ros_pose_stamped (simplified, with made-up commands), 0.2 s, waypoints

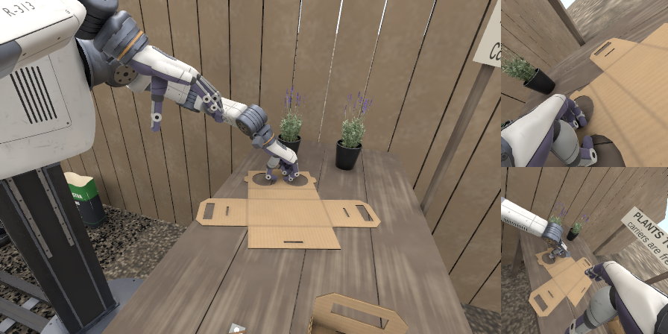R 343 203 1085, 6 9 -99, 55 83 10, 96, tips 15 -12 123, 21 106 124, 4 106 125, -13 107 122, -28 104 102. L 406 512 816, 1 0 -100, -82 -58 -1, 12, tips 17 -22 107, 19 -54 108, 6 -43 74, -10 -40 66, -21 -39 60. Base. Camera 715 -102 1241, -51 71 -48, 81 59 2
right_pose: {position: {x: 0.3426, y: 0.2026, z: 1.0850}, orientation: {x: 0.290, y: 0.956, z: 0.051, w: 0.014}}
right_gripper: {position: 0.0960}
right_thumb: {thumb_x: 0.0150, thumb_y: -0.0121, thumb_z: 0.1231}
right_index: {index_x: 0.0211, index_y: 0.1057, index_z: 0.1242}
right_middle: {middle_x: 0.0040, middle_y: 0.1064, middle_z: 0.1253}
right_ring: {ring_x: -0.0125, ring_y: 0.1067, ring_z: 0.1216}
right_little: {little_x: -0.0281, little_y: 0.1044, little_z: 0.1022}
left_pose: {position: {x: 0.4060, y: 0.5120, z: 0.8159}, orientation: {x: -0.888, y: 0.460, z: -0.002, w: 0.002}}
left_gripper: {position: 0.0122}
left_thumb: {thumb_x: 0.0170, thumb_y: -0.0216, thumb_z: 0.1066}
left_index: {index_x: 0.0192, index_y: -0.0541, index_z: 0.1078}
left_middle: {middle_x: 0.0062, middle_y: -0.0434, middle_z: 0.0743}
left_ring: {ring_x: -0.0097, ring_y: -0.0404, ring_z: 0.0662}
left_little: {little_x: -0.0213, little_y: -0.0391, little_z: 0.0596}
base: {forward: 0.0000, left: 0.0000, turn_left: 0.000}

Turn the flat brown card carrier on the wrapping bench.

right_pose: {position: {x: 0.3429, y: 0.2029, z: 1.0848}, orientation: {x: 0.290, y: 0.956, z: 0.050, w: 0.014}}
right_thumb: {thumb_x: 0.0149, thumb_y: -0.0120, thumb_z: 0.1231}
right_index: {index_x: 0.0211, index_y: 0.1056, index_z: 0.1243}
right_middle: {middle_x: 0.0039, middle_y: 0.1063, middle_z: 0.1253}
right_ring: {ring_x: -0.0126, ring_y: 0.1067, ring_z: 0.1216}
right_little: {little_x: -0.0281, little_y: 0.1043, little_z: 0.1022}
left_pose: {position: {x: 0.4046, y: 0.5112, z: 0.8128}, orientation: {x: -0.887, y: 0.461, z: 0.001, w: 0.000}}
left_gripper: {position: 0.0000}
left_thumb: {thumb_x: 0.0170, thumb_y: -0.0297, thumb_z: 0.1046}
left_index: {index_x: 0.0197, index_y: -0.0492, index_z: 0.1048}
left_middle: {middle_x: 0.0062, middle_y: -0.0434, middle_z: 0.0718}
left_ring: {ring_x: -0.0097, ring_y: -0.0404, ring_z: 0.0637}
left_little: {little_x: -0.0213, little_y: -0.0391, little_z: 0.0575}
base: {forward: -0.0001, left: 0.0000, turn_left: 0.000}
